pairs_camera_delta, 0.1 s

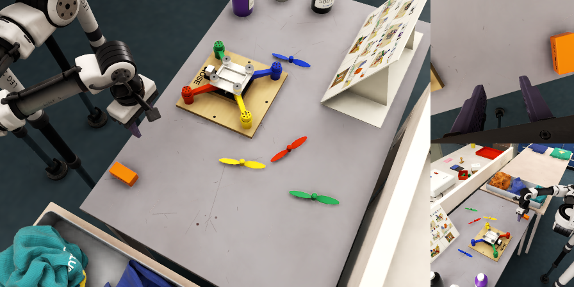R -172 -46 958, 7 48 87, -56 74 -36, 45. Base. Camera 896, -7 -49 -87

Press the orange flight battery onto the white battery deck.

position x=-29 y=+49 z=-8 rotation rx=-0.2 ry=-0.8 rz=-0.8 | base forward=+0 left=+0 turn_left=+0.0
